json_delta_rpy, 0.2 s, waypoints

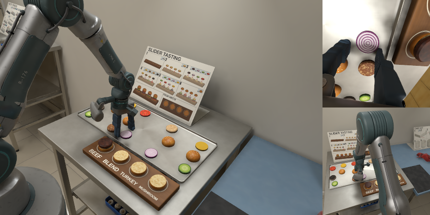R 458 -219 18, -9 7 -99, -74 66 12, 62. Base. Camera -321 -434 648, 85 4 -52, 8 -99 6

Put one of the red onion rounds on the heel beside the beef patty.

{"arm": {"position": {"x": 0.2, "y": -0.4, "z": 0.1}, "rotation": {"roll": 0.0, "pitch": -0.2, "yaw": -0.3}, "grip": 0.44}, "base": {"forward": 0.9, "left": 0.6, "turn_left": 0.0}}
